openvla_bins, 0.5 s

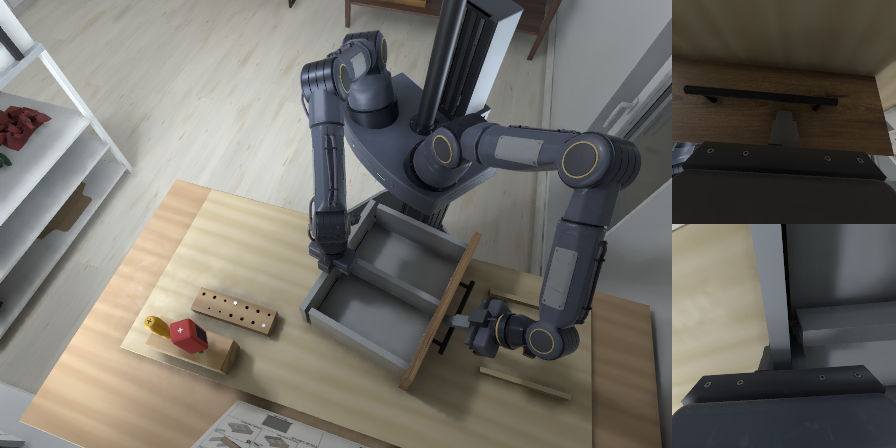R -5 121 1017, 2 52 86, 86 43 -28, 15. L 257 218 882, -58 6 81, -52 74 -43, 0. Base. Camera 988, -2 -51 -86

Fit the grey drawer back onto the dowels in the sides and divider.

133 130 127 128 128 128 0 126 127 129 128 128 128 0 128 128 128
